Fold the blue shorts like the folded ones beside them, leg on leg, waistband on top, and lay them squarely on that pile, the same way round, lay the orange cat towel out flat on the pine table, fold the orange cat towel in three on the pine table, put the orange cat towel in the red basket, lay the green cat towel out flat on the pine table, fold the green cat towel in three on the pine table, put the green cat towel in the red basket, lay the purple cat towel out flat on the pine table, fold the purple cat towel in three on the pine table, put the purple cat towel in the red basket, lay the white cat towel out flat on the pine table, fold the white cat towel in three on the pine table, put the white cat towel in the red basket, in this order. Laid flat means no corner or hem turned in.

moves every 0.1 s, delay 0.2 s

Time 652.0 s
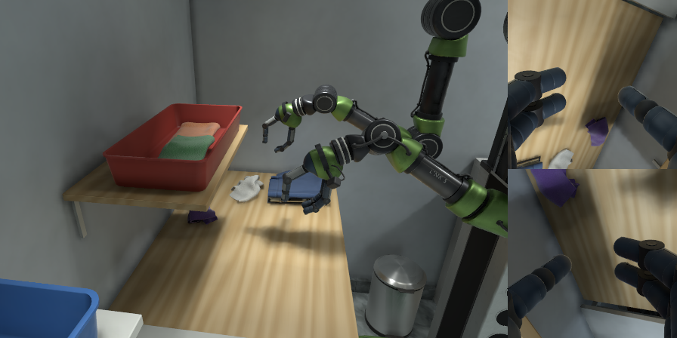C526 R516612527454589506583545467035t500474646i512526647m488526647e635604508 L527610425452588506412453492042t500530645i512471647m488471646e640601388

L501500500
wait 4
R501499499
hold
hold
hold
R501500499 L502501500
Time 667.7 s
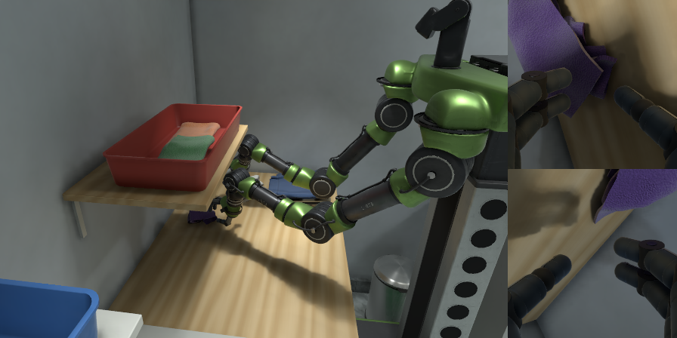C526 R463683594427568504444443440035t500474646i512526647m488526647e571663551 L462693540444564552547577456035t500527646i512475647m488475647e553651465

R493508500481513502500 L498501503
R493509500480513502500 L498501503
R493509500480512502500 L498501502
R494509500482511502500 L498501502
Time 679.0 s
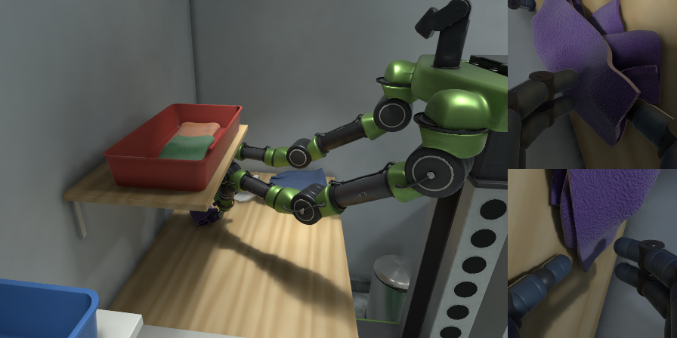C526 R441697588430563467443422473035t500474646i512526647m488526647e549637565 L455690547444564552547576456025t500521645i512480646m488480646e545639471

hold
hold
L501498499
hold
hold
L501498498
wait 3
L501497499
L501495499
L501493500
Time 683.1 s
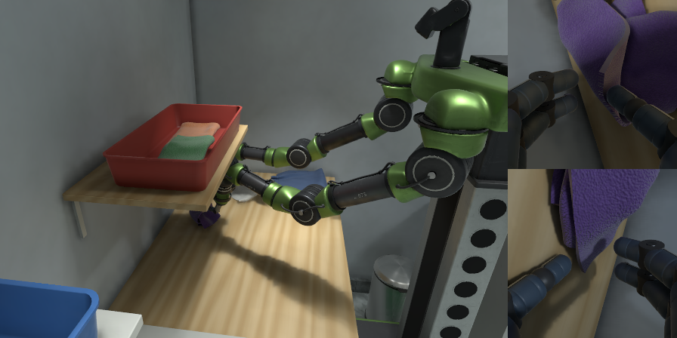C526 R441697588430563467443422473035t500474646i512526647m488526647e549637565 L452681544444564552547577456023t500521645i512481646m488481646e544639470

L501499499t500498500i500502500m500502500
L501500499t500495500i500505500m500505500
L500501500
Lt500495500i500505500m500505500
L500501500t500495500i500505500m500505500
Lt500495500i500505500m500505500
L501500499t500495500i500505500m500505500
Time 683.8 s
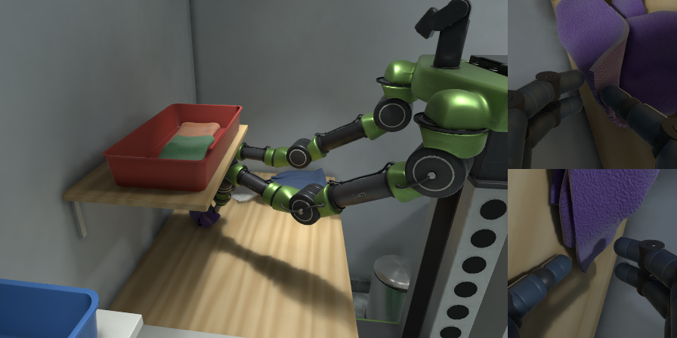C526 R441697588430563467443422473035t500474646i512526647m488526647e549637565 L452682544444564552547576456011t500514645i512486647m488487647e544638470

L501500499t500495500i500505500m500505500
Lt500495500i500505500m500505500
L501500499t500495500i500505500m500505500
L501500499t500494500i500506500m500506500
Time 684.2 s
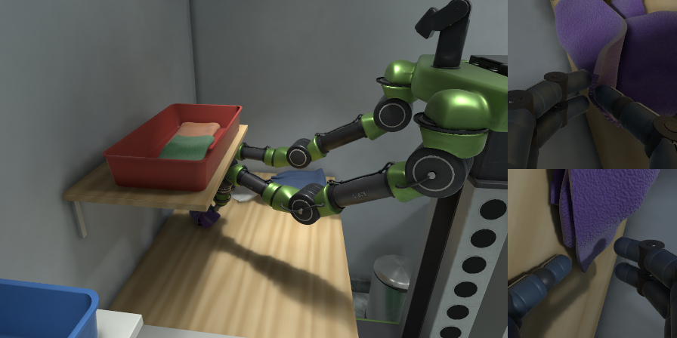C526 R441697588430563467443422473035t500474646i512526647m488526647e549637565 L452683544444564552547576456002t500510646i512491647m488491647e544638470

Lt500498499i500507499m500507499
Li500508499m500508499
Lt500484492i500512494m500513494
Lt500471484i500520489m500521488
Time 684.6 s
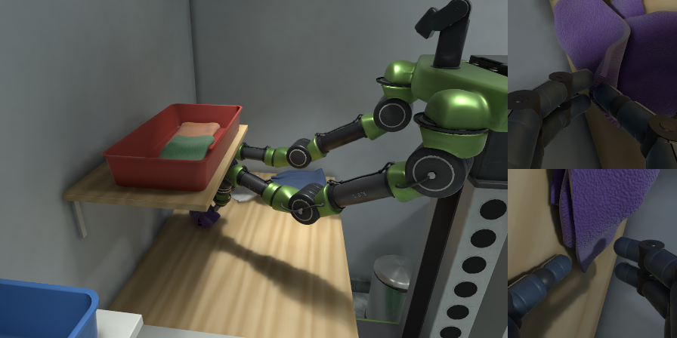C526 R441697588430563467443422473035t500474646i512526647m488526647e549637565 L452683544444564552547577456000t500511647i512494648m488493649e544638470

Lt500462475i500526483m500528482
Lt500467477m500524484
Lt500470479m500520487
Lt500471480i500526485m500519488
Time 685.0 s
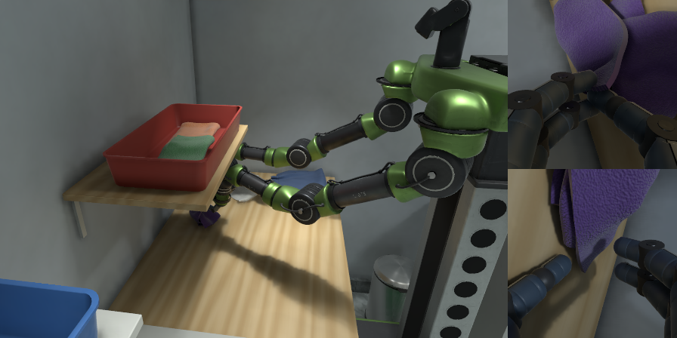C526 R441697588430563467443422473035t500474646i512526647m488526647e549637565 L452683544444564552547577456000t500504644i512495647m488502644e544638470

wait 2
L502497499503498500500
L503495499505497499500
L504492500509495498500
L505490501512493497500
L505488502514492497500
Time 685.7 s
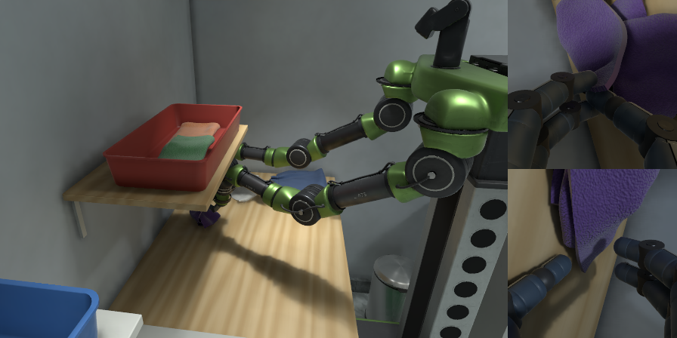C526 R441697588430563467443422473035t500474646i512526647m488526647e549637565 L452682545443563553548578460000t500504644i512495646m488502644e545640469

L505487503515492497500
L506486504515492497500
L505485504515492497500
L505484505516492497500
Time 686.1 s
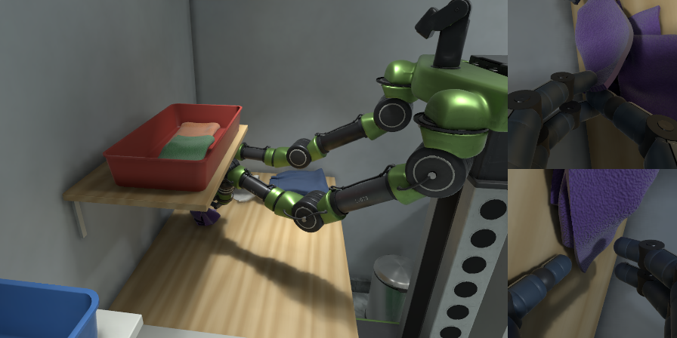C526 R441697588430563467443422473035t500474646i512526647m488526647e549637565 L453679546441557557554581475000t500503644i512495646m488502644e546643467

L504482506516493496500
L505482508516494495500
L505480510516495495500
L506479511516495495500
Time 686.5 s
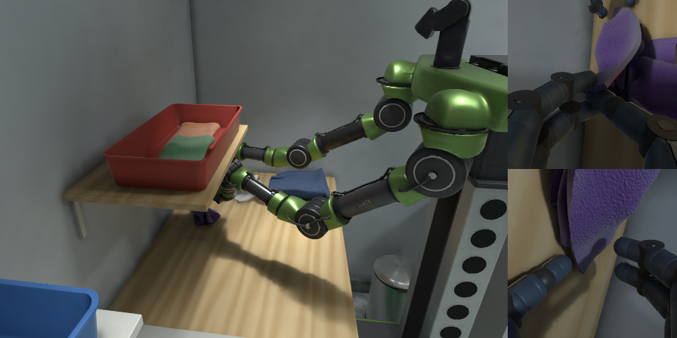C526 R441697588430563467443422473035t500474646i512526647m488526647e549637565 L455674548437549561558581495000t500503644i512495646m488502644e549647464

L505478512516495495500
L505478512515495496500
L504479512514496496500
L504481512513496496500
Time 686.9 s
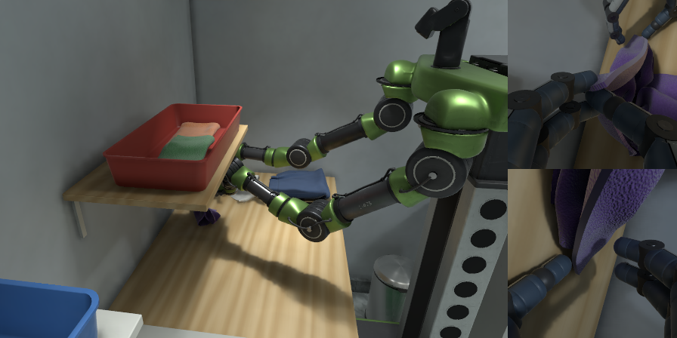C526 R441697588430563467443422473035t500474646i512526647m488526647e549637565 L456667552436541565563576514000t500503644i512495646m488502644e549649463

L503482511511497497500
L503485509509497498500
L503489506507498498500
L502493502
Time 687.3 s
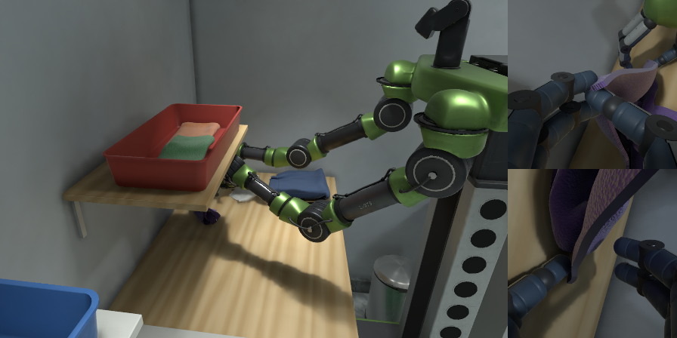C526 R441697588430563467443422473035t500474646i512526647m488526647e549637565 L457660556434534567565570528000t500503644i512495646m488502644e550649464

hold
L501498499
hold
hold
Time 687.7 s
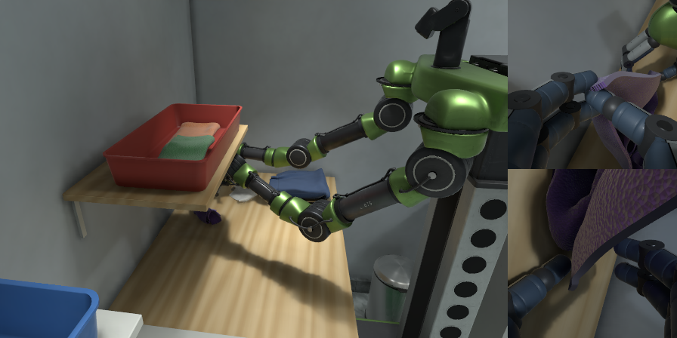C526 R441697588430563467443422473035t500474646i512526647m488526647e549637565 L457657558434531568566567534000t500503644i512495646m488502644e550649464

hold
hold
R502498499t500505500i500495500m500495500
hold
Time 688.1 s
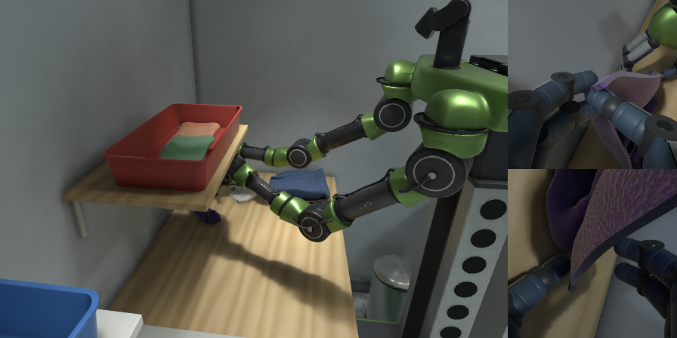C526 R441697588430563467443422473035t500474646i512526647m488526647e549637565 L457657558434531568566567534000t500503644i512495646m488502644e550649464

R503497500t500505500i500495500m500495500
R503497501t500505500i500495500m500495500
R503497501t500505500i500495500m500495500
R503497500t500505500i500495500m500495500
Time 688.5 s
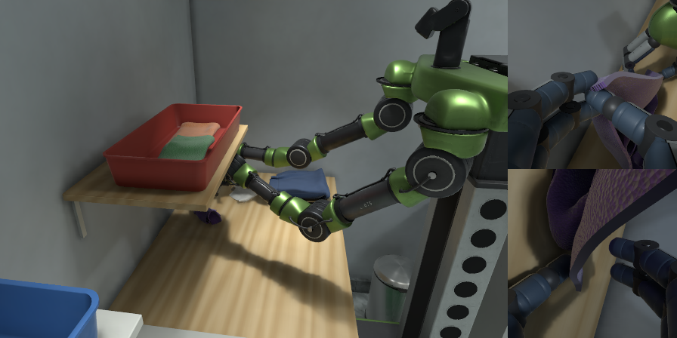C526 R441697588430563467443422473026t500478646i512521647m488521647e549637565 L457657558434531568566567534000t500503644i512495646m488502644e550649464

R503497500t500505500i500495500m500495500
Rt500505500i500495500m500495500
R502497500t500505500i500495500m500495500
Rt500505500i500495500m500495500
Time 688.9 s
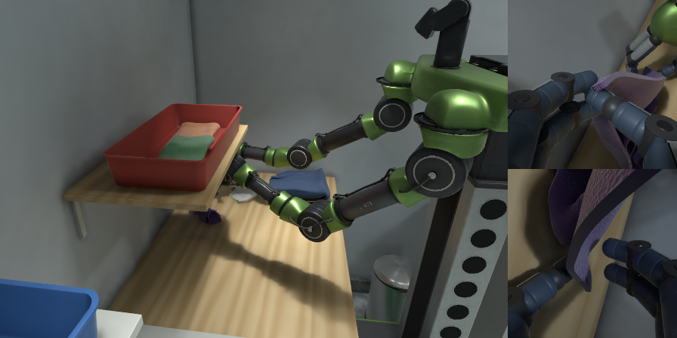C526 R442697589430563467443422473013t500485646i512515647m488515647e549638566 L457657558434531568566567534000t500503644i512495646m488502644e550649464

Rt500505500i500495500m500495500
Rt500506500i500495500m500494500
Rt500506500i500495500m500494500
Rt500507499i500494499m500494499
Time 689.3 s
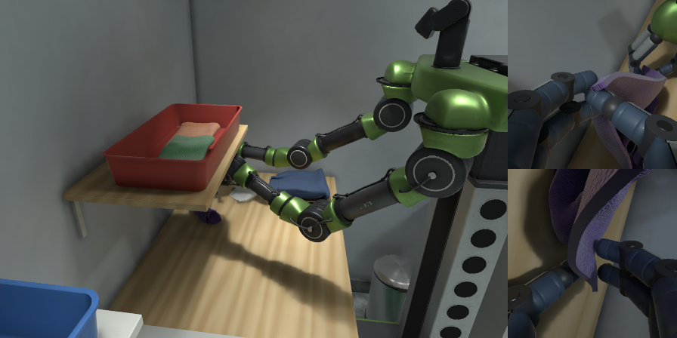C526 R442696589430563467443422473003t500490646i512510647m488510647e550638566 L457657558434531568566567534000t500503644i512495646m488502644e550649464

Rt500502499i500493499m500492499
Ri500492498m500491498
Rt500511495i500492496m500492496
Rt500525487i500484491m500484491
Rt500535478i500476486m500476485
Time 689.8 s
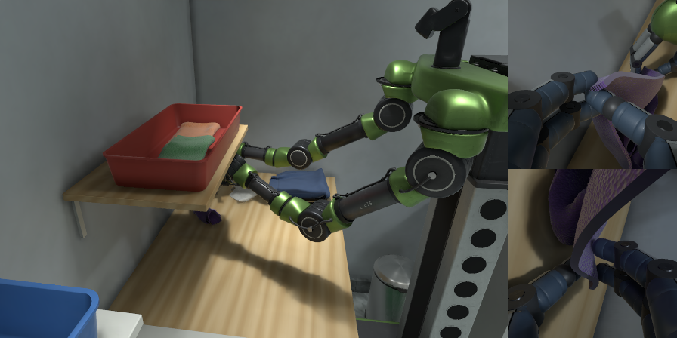C526 R442696589430563467443422473001t500489647i512508648m488507648e550638566 L457657558434531568566567534000t500503644i512495646m488502644e550649464

Rt500537475i500473484m500472483
Rt500536476m500473484
hold
R503496497500501501500 L502500496
R505491494499503502500 L504501491500500501500
R510484489498506503500 L506504482499500501500
R516477484498509504500 L509506473
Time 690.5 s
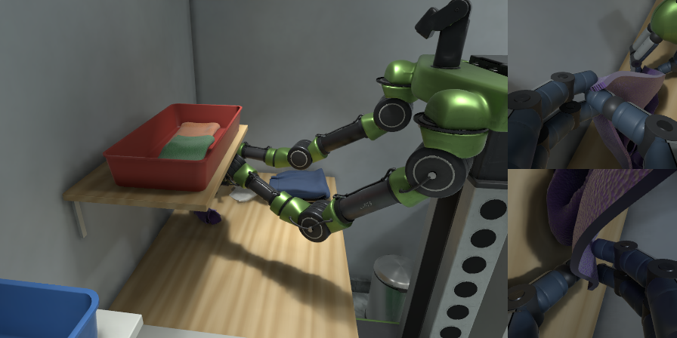C526 R442696589429563468443422473000t500491647i512508647m488507647e550638566 L458658558434531568566567533000t500503644i512495646m488502644e550649464

R521474480498512506500 L512509466498500501500
R525475477498513507500 L513510463
R527478475498514507500 L513511462498500501500
R528482474498513507500 L513511462498500501500
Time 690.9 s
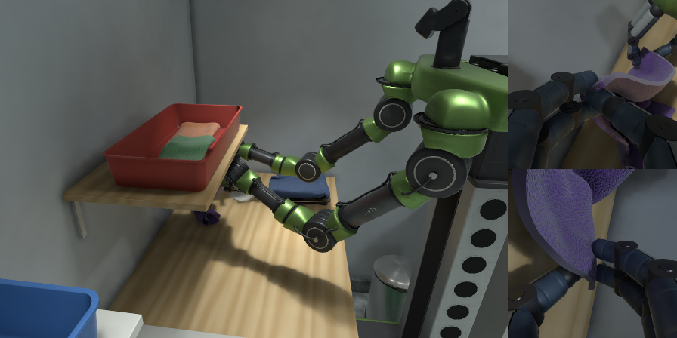C526 R447689584423558475445419481000t500491647i512508647m488507647e558650561 L461660549433532568565569532000t500503644i512495646m488502644e554654459

R527485474498513507500 L513511462
R527488474499512506500 L512510461499500501500
R526489472499512505500 L513510461499500501500
R526491471500511505500 L513510461498500501500
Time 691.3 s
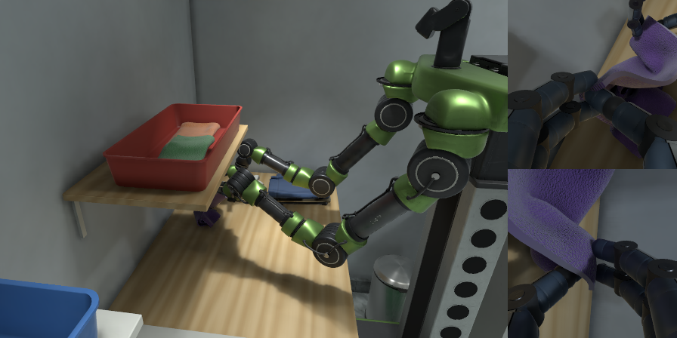C526 R456683576415551487449414492000t500491647i512508647m488507647e570662553 L465664536433532567565570531000t500503644i512495646m488502644e560662452

R526492470500510505500 L513511462498500501500
R526493470500510504500 L513511462
R525493470500510504500 L513511462499499501500
R525494469500510504500 L512510461499499501500
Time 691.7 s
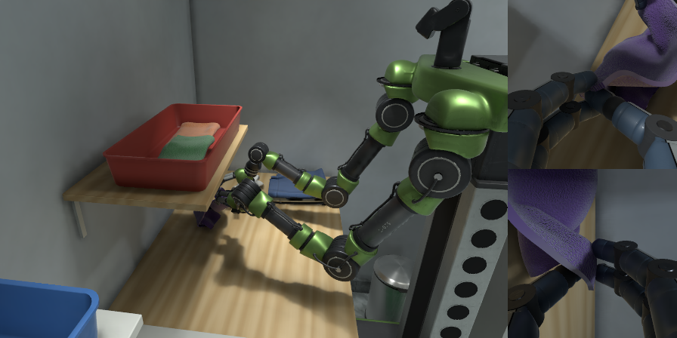C526 R465680567412547498453412498000t500491647i512508647m488507647e581670545 L469668523433533566564571529000t500503644i512495646m488502644e566667444

R524495469500510504500 L512510461
R523495468500510504500 L512510461499499501500
R522496467500510504500 L511509461498499501500
R521497466500510504500 L511508461
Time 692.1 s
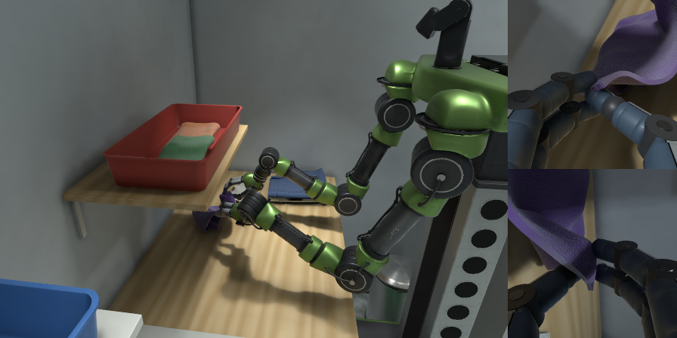C526 R473678557410543509457410504000t500492646i512508647m488507647e592674538 L473672510432533566563572529000t500503644i512495646m488502644e573672437

R520498465500510503500 L509506460
R518499463500510503500 L509506459
R516500462501510503500 L508505459499499501500
R515500461501510503500 L507505460
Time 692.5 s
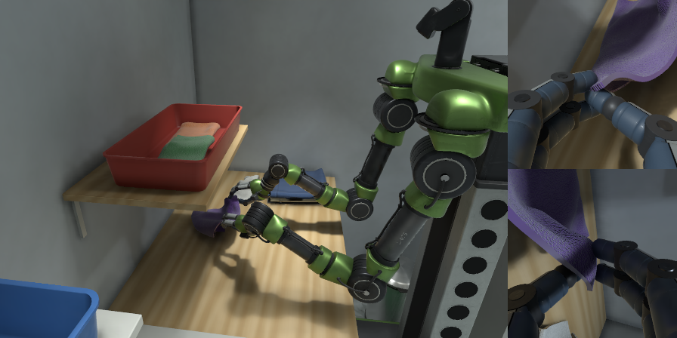C526 R480677546410539520462408508000t500492646i512508647m488507647e601677534 L477674497431534565562573528000t500503644i512495646m488502644e580675432

R513499462501509503500 L506505462
R511499464500508503500 L505503465
R508499470500507502500 L504502471
R506500477500505502500 L503501478
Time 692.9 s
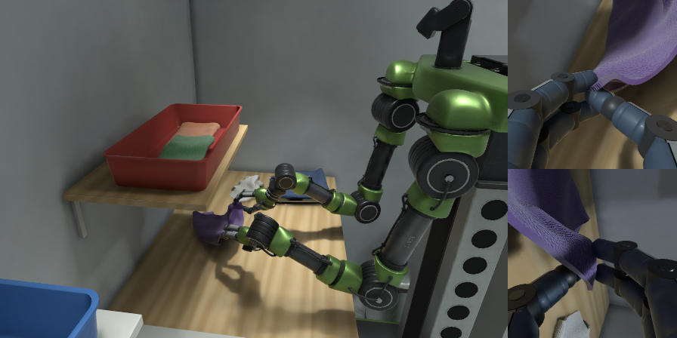C526 R485677533412536531466407512000t500492646i512508647m488507647e605677530 L479676483431534564561574528000t500503644i512495646m488502644e585676427

R504499485500504501500 L502500486
R503500492 L502500493499499500500
hold
hold
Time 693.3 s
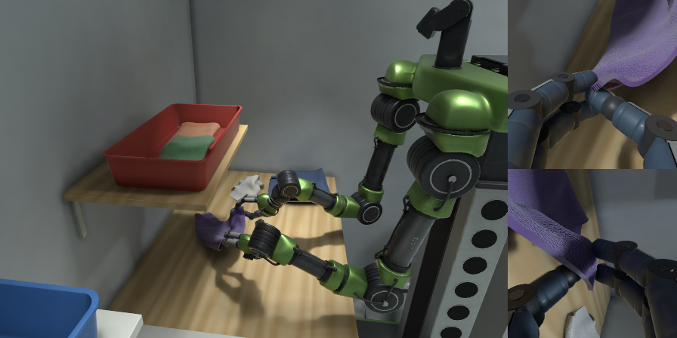C526 R487677525413534536469406514000t500492646i512508647m488507647e606677529 L480677476431534564561574528000t500503644i512495646m488502644e587677425

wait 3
R500500501
hold
R500500501
hold
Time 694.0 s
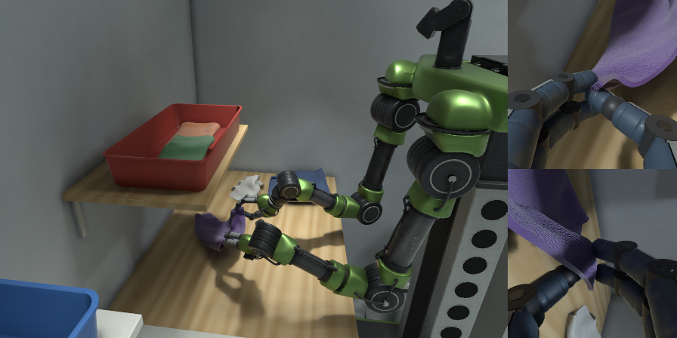C526 R487677525414534537468406514000t500492646i512508647m488507647e605677528 L480677475430534563561574528000t500503644i512495646m488502644e588677425

hold
B495500500
B483500500
L502498500 B468500500
